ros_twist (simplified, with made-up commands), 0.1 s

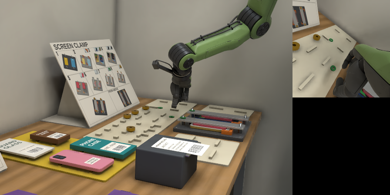R 228 -466 51, 2 -5 -100, -63 -78 2, 16, tips 18 25 106, 17 68 108, 7 44 74, -10 40 66. Base. Camera 902 616 345, -45 -87 -20, -89 45 4

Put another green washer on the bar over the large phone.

twist: {linear: {x: -0.029, y: -0.091, z: -0.056}, angular: {x: 0.05, y: 0.10, z: 0.34}}
gripper: {position: 0.016}
thumb: {thumb_x: 0.000, thumb_y: 0.000, thumb_z: 0.000}
index: {index_x: 0.000, index_y: 0.000, index_z: 0.000}
middle: {middle_x: 0.000, middle_y: 0.000, middle_z: 0.000}
ring: {ring_x: 0.000, ring_y: 0.000, ring_z: 0.000}
cmd_vel: {linear: {x: 0.000, y: 0.000}, angular: {z: 0.00}}
